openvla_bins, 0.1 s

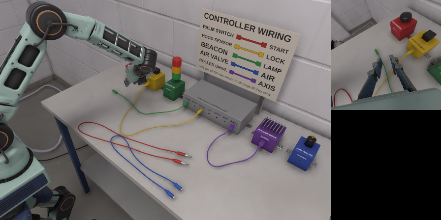R -162 -132 1147, -35 18 92, 87 -31 39, 29. Base. Camera 755, 0 -76 -65

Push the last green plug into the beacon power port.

111 124 139 128 117 118 54 128 128 128
